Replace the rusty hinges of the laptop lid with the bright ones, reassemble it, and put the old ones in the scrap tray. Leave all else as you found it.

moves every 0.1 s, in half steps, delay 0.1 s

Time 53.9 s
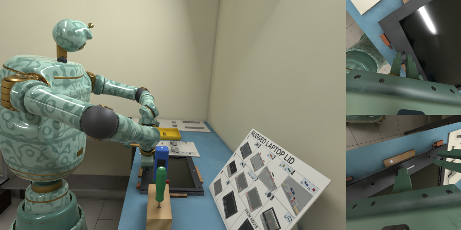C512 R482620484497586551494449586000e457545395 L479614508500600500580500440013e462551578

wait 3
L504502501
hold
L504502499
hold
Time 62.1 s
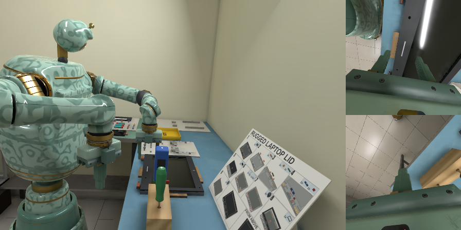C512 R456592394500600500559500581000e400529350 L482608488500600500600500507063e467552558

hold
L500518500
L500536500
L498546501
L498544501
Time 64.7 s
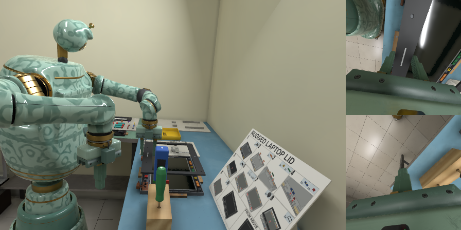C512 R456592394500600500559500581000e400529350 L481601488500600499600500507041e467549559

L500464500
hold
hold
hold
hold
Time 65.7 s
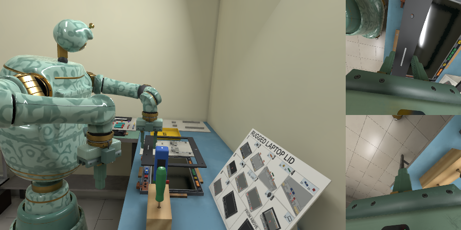C512 R456592394500600500559500581000e400529350 L482595487500600500600500507041e468544558

B501504500
B502514499
B504529498
L500498506 B507543498
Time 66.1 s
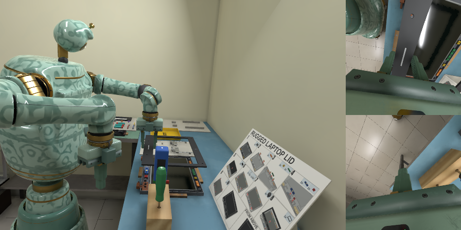C512 R457593395500600501559499581000e400529352 L482595489500600501600500507041e469544560

B508553497
B509557497
B509556497
B508549497
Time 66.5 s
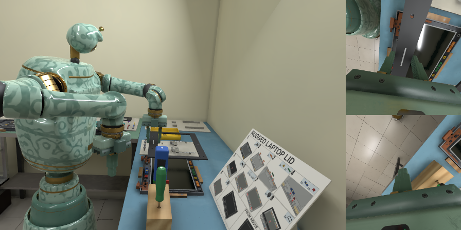C512 R460592416500600500560500580000e403529373 L486595510500600500600500506041e474544580

B506538498
B503524499
hold
hold
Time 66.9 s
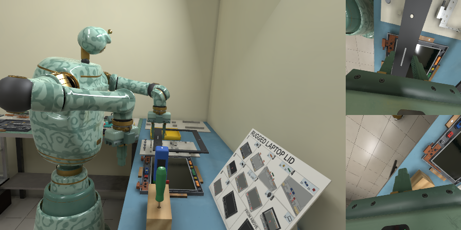C512 R463592433500600500560500580000e406529389 L490595526500600500600500506041e478544596

hold
hold
hold
hold
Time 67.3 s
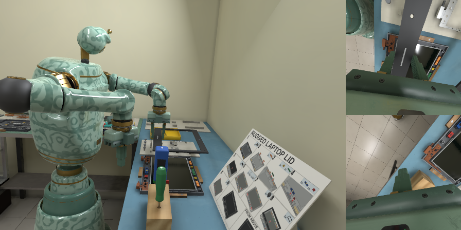C512 R463592432500600501560500580000e406529389 L490595525500600500600500505041e478544596

hold
hold
hold
L494500537
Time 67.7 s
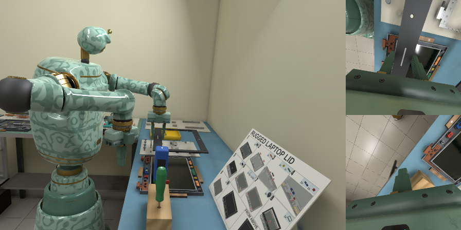C512 R463592432500600500560500580000e406529389 L490595526500600500600500505041e478544596

L488502574
L482504599
L482504605
L483504607
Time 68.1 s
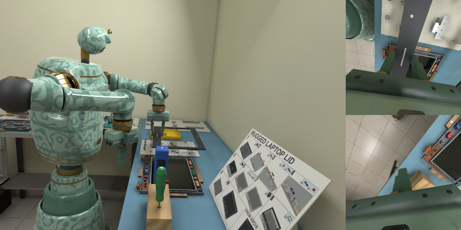C512 R463592433500600501560500580000e406529389 L488596538501600500600499505041e475544609

L483504607
L481504609
L481504609
L481504609
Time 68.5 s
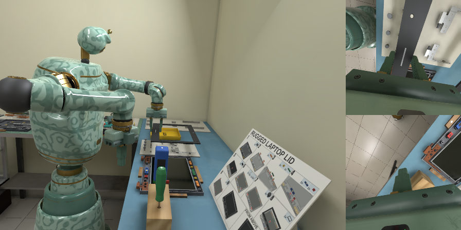C512 R463592433500600501560500580000e406529389 L484597561501600500600499505041e465544631

L481504609501498502500
L481506607
L481506607
L483504607
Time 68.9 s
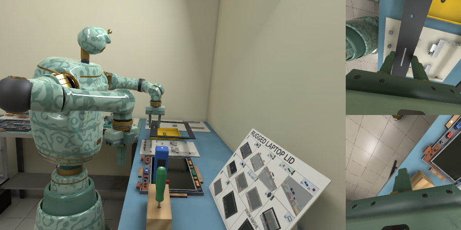C512 R463592433500600501560500580000e406529389 L480598584500600499600501506041e448542649

L483502607
L483504607
L483504607
L483504607
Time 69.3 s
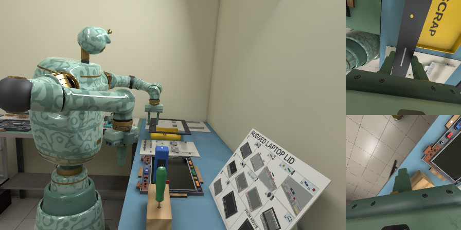C512 R463592433500600501560500580000e406529389 L477600607500600499600500506041e428539660

L483504607
L481504607
L481504607
L483504607
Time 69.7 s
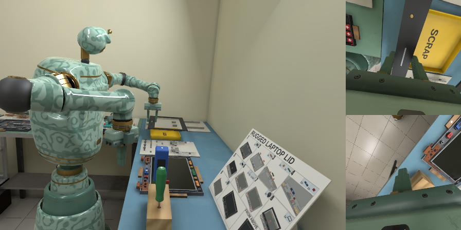C512 R463592433500600501560500580000e406529389 L473601630500600499600500506041e411535665

L483504607
L482504605500498500500e459494501
L482504605e471500500
L483504607
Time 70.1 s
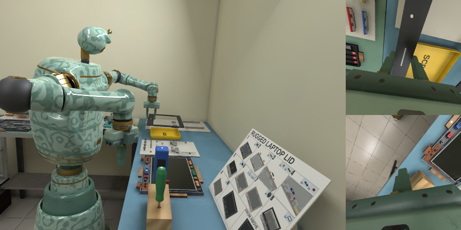C512 R463592433500600500560500580000e406529389 L470602653500600499600500506041e400532665

L483504607
L482504605
L482504605
L482506605
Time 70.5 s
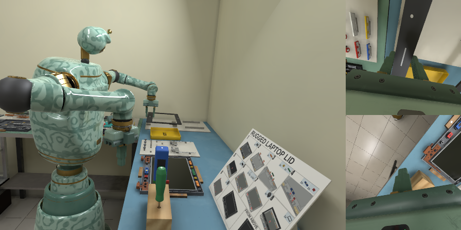C512 R463592433500600500560500580000e406529389 L466603675500600499600500506041e397531665

L484510604
L485524594
L489536576
L494544545
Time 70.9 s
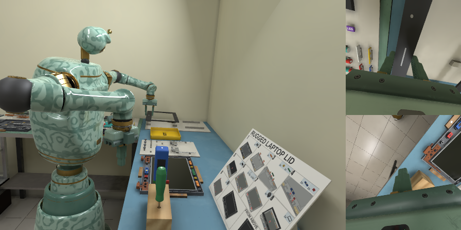C512 R463592433500600500560500580000e406529389 L462606697500600498600500507041e401532665

L498542515
L500526500
L501508498500500500500
hold
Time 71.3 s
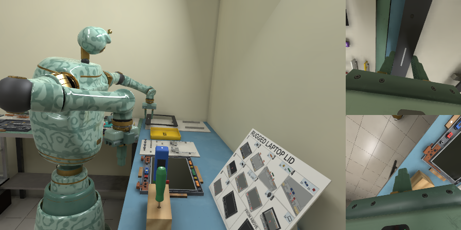C512 R463592433500600500560500580000e406529389 L461615703500600499600500507041e405535665

hold
hold
hold
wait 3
L508508485
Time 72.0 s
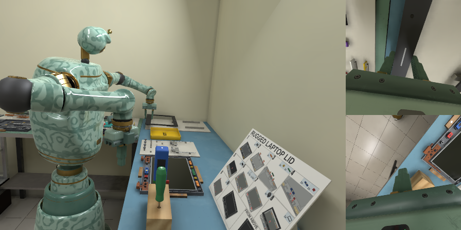C512 R463592433500600500560500580000e406529389 L462615703500600499600500507041e406535665

L516518475
L514524477
L507522488500500500513
L501512496
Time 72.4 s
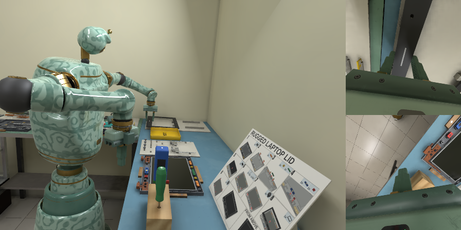C512 R463592433500600500560500580000e406529389 L464618699500600499600500507042e407535665

hold
L500500500
hold
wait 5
L499500502
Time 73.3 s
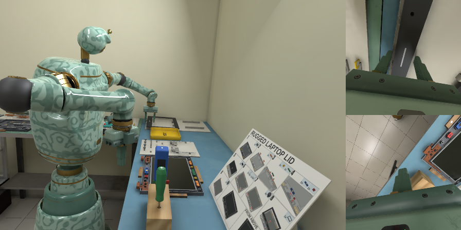C512 R463592433500600500560500580000e406529389 L464620699500600499600500507054e408536665

hold
hold
L499498498
R502496501500502500540 L499494498
R517476510500514500540 L499468496
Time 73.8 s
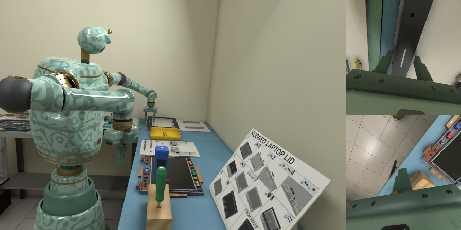C512 R463592433500600500560500580000e406529389 L464620699500600499600501507054e408536665

R533456520500526500540 L500442485
R543444525500532500540 L506436455
R548440524500534500535 L509444423e457490502
R551440519500536500500 L509458402
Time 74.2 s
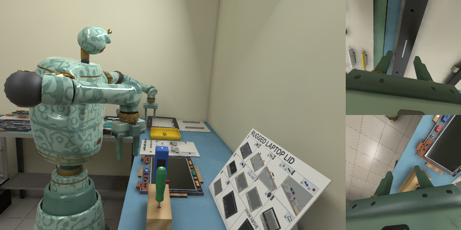C512 R469585436500600500572500569069e413524391 L465610695500600500600500507054e403533665

R554440514500536500500 L511470393
R557444502499536498500 L510478389
R559448487499536498500 L512482388
R555458468500536500500 L510482389
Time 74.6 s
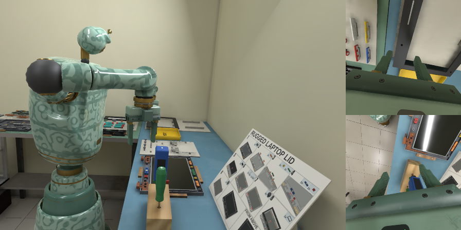C512 R481572439500600500588500548075e423517396 L467603673500600500600500507054e397532665

R552470450500536500500 L511480387500500500500
R549482438499534498500 L511480387
R543490433499534498500 L511480387
R534498444499528498500 L510482389498500499500
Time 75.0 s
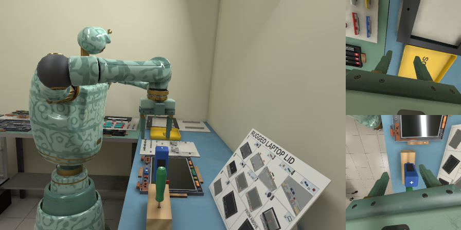C512 R492565429499600500597501523075e427514399 L469599649500600501600500507054e400532665

R524502460499520498500 L510482389
R512502478498510499500 L510482389
R504502491 L511482393
L508484410
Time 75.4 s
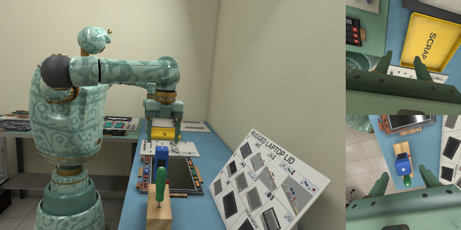C512 R498565420500600500600500507075e429514400 L471595626500600501600500507054e411534665

R498500501500500500500 L506486434
L502492464
L501498487
hold
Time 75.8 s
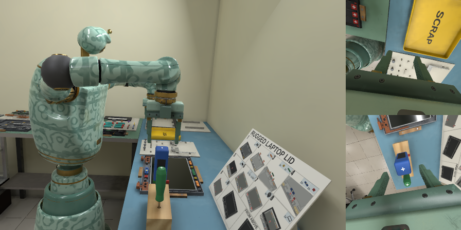C512 R498565420500600500600500507075e429514400 L473592612500600500600500507054e422537662

hold
R499526498500502500500
R497554497
R498572499
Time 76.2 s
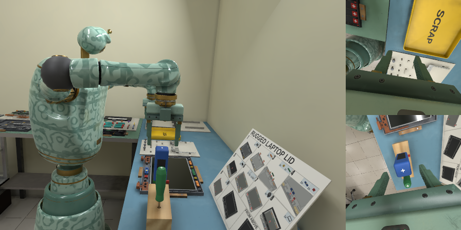C512 R498569420500600500600500506075e429515399 L473592611500600500600500507054e422537662

R498574501e501524496
R500568500
R498556501
R498532501
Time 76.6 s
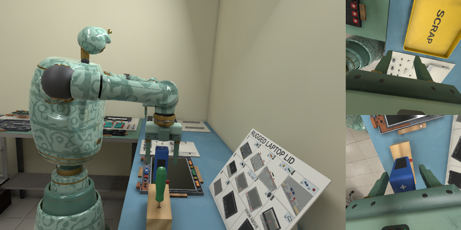C512 R498584420499600499600501506075e430521398 L473592611500600500600500507054e422537662

hold
R500498500
R500498500502500499460
R500500500502500499460
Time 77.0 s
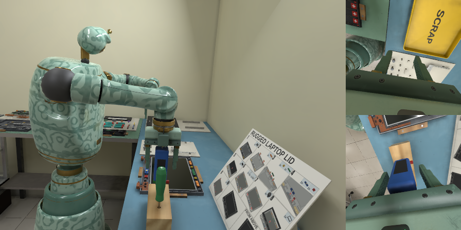C512 R498587420500600500600500506075e430522398 L473592611500600500600500507054e422537662

R498500501500500500460
R500498500499500498460
R500498500499500498490
R502498499499500498490
R502498499499500498490
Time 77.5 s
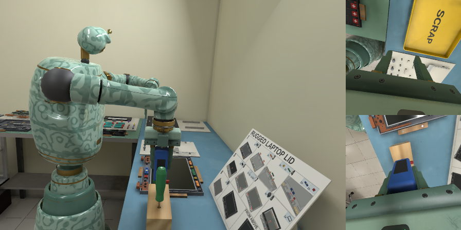C512 R497587420499600500600500506042e430522398 L473592611500600500600500507054e422537662

hold
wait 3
R502474499 L510492462487502499540e519496494
R502450499 L522484423475502499540
R500434500 L526480401466504497540
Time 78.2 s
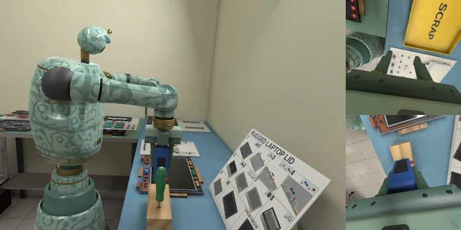C512 R498584420500600500600500506042e430522398 L474591606500600494600500506054e423537662

R500434500 L526480395462504498540
R498430501 L527478392460504499540
R499432504 L529476390460506499540
R497436520 L529476390460506497523
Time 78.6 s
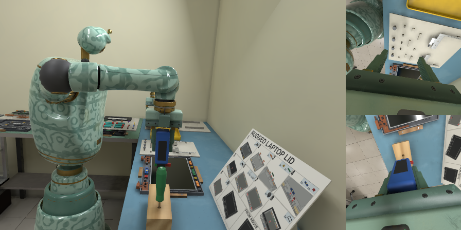C512 R498570420500600500600500506042e429517399 L480587584500595468600501503090e433539658

R498444542500502500500 L527474390460504499500e546522472
R496464572 L527474392460504499500e547522468
R494486595500504500500 L527474392460504499500
R490502605501504502500 L527474390460504499500
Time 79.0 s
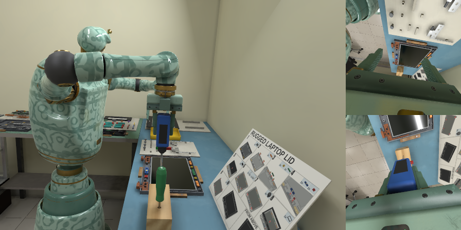C512 R497561431501600500600499505042e431512401 L486582561499582443600500499097e444543652

R491508607501504502500 L527474390461504501500
R493510606 L523480391461504501500
R493510606502504499500 L520488394461504501500
R493510606 L512502411469504501500
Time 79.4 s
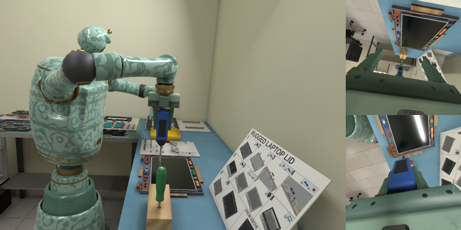C512 R496563453500600499600501502042e439510407 L492577538496564423600501495097e454552641

R493510606502504499500e547494547 L504514432479502500500
R491510607 L499522446
R491510607500504500500 L497524455496498499500
R491510607 L497524459
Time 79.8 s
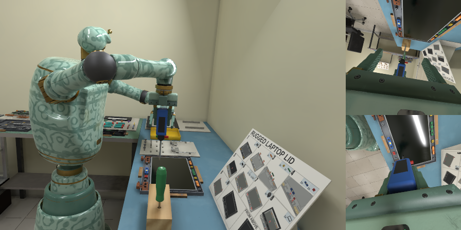C512 R495565476500600499600500499042e449509417 L493580524495553416600500494097e459560632

R493510606502504499500 L496524464
R493510606 L496514478
R493510606502504499500 L498504492
R493508606
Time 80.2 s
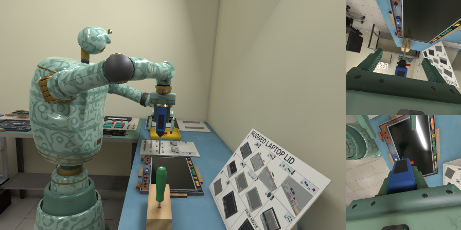C512 R494568498499600499600501497042e459510432 L492584517495553415600500494097e461564627

R494508602502502499500
R493508585502502499500 L498498501
R495506564
R497502534500502500500
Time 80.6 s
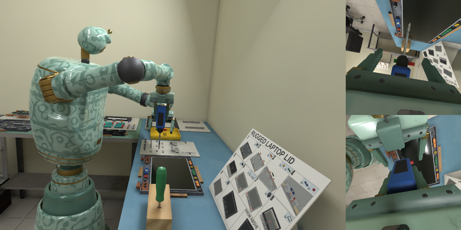C512 R492570517499600500600501495042e466511449 L492584518495553415600500495097e461564627

hold
hold
hold
L487496499
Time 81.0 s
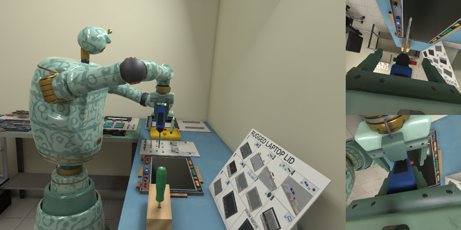C512 R492570520499600500600501494042e467512453 L492584518495553415600500495097e461564627

L475494501
L473494499
L477496500
L481498499
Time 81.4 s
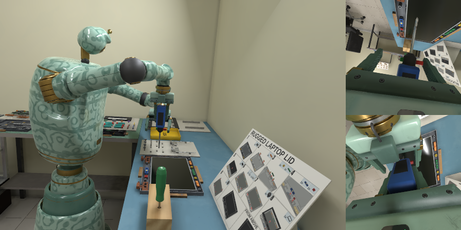C512 R492570520499600500600501494042e467512453 L488583518495553415600500495097e460564628

L484498501
hold
R500496500501500498500
L498500501
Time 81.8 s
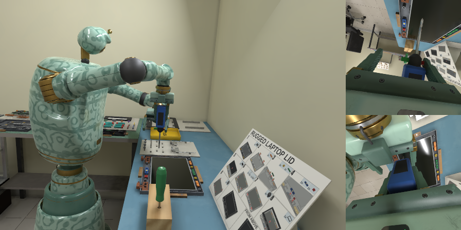C512 R492570520499600500600501494042e467512453 L486583518495553415600500495097e459564629

R498498501
L501496504
L509482524
L518468549
